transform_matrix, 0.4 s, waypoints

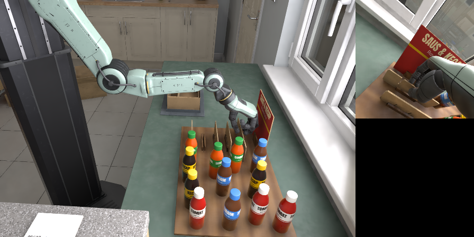R 531 501 864, 5 4 -100, 73 68 6, 12, tips 19 40 148, 31 71 150, 8 71 150, -13 48 80. Base. Camera 944 -266 1467, -59 58 -55, 70 72 1
matrix: -0.678 0.734 0.045 0.531 0.735 0.677 0.036 0.501 -0.005 0.058 -0.998 0.864; gripper: 0.012; thumb: 0.019 0.040 0.148; index: 0.031 0.071 0.150; middle: 0.008 0.071 0.150; ring: -0.013 0.048 0.080
base: 0.000 0.000 0.000

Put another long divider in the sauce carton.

matrix: -0.678 0.734 0.047 0.531 0.735 0.677 0.037 0.501 -0.005 0.060 -0.998 0.862; gripper: 0.000; thumb: 0.019 0.045 0.149; index: 0.031 0.062 0.150; middle: 0.008 0.062 0.150; ring: -0.013 0.048 0.079
